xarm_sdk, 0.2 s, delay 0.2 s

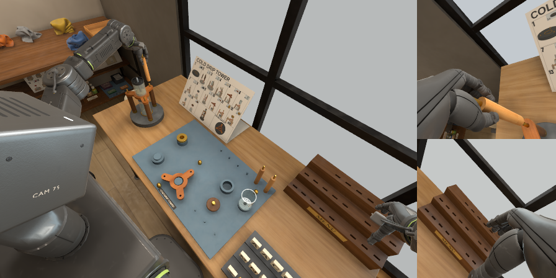R 519 -441 335, 0 0 -100, 100 0 0, 81, tips 13 -10 103, 18 89 104, 3 90 105, -11 90 102, -24 88 86. L 605 599 308, 0 0 -100, -88 -47 0, 13, tips 13 -27 105, 20 -53 105, 6 -52 105, -9 -36 47, -18 -35 43. Base. Camera 141 -205 820, 48 39 -78, 66 -75 3
right.set_servo_cartesian([518.9, -441.3, 335.2, -179.9, 0.1, 90.0])
right.set_gripper_position(850)
right.move_thumb(12.6, -10.4, 103.3)
right.move_index(17.7, 89.0, 104.3)
right.move_middle(3.3, 89.6, 105.3)
right.move_ring(-10.5, 89.9, 102.2)
right.move_little(-23.7, 87.8, 85.8)
left.set_servo_cartesian([605.3, 599.4, 307.7, 179.9, 0.3, -61.7])
left.set_gripper_position(134)
left.move_thumb(13.0, -27.2, 104.5)
left.move_index(20.4, -53.1, 104.9)
left.move_middle(5.7, -52.1, 105.5)
left.move_ring(-8.6, -35.8, 46.9)
left.move_little(-18.3, -34.9, 42.8)
base.move(0.0, 0.0, 0.0)

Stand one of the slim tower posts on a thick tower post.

right.set_servo_cartesian([519.0, -441.2, 335.2, -179.8, 0.0, 90.0])
left.set_servo_cartesian([600.4, 595.7, 301.1, 179.9, 0.2, -61.7])
left.set_gripper_position(0)
left.move_thumb(14.0, -40.7, 100.6)
left.move_index(19.2, -47.0, 103.0)
left.move_middle(5.3, -44.8, 102.5)
left.move_ring(-8.9, -35.1, 47.5)
left.move_little(-18.0, -34.9, 42.8)
base.move(-0.1, -0.2, 0.0)
